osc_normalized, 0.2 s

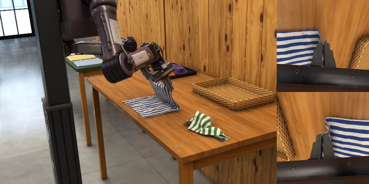R 403 -120 119, 43 0 -90, -90 0 -43, 2. L 400 129 119, 43 0 -90, 90 1 43, 2. Base. Camera -297 -1459 588, 35 88 -30, 92 -39 -6

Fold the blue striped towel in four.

[-0.150, 0.006, -0.020, 0.011, -0.095, -0.002, 0.95, -0.148, -0.006, -0.020, 0.003, -0.088, 0.002, 0.94, 0.000, 0.000, 0.000]
